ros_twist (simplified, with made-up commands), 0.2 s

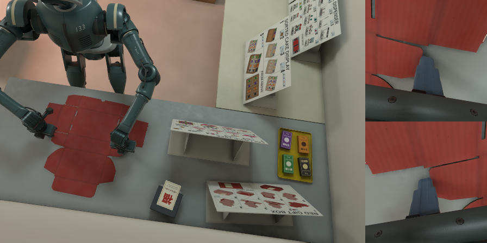R 520 -126 12, 0 -1 -100, 20 98 -1, 0. L 596 253 20, 0 1 -100, 20 98 1, 0. Base. Camera 927 427 1313, -35 8 -93, 2 100 8

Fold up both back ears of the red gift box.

right_twist: {linear: {x: 0.000, y: 0.000, z: 0.000}, angular: {x: 0.00, y: 0.00, z: 0.00}}
right_gripper: {position: 0.000}
left_twist: {linear: {x: -0.004, y: -0.030, z: 0.080}, angular: {x: 0.00, y: 0.01, z: -0.03}}
left_gripper: {position: 0.000}
cmd_vel: {linear: {x: 0.000, y: 0.000}, angular: {z: 0.00}}
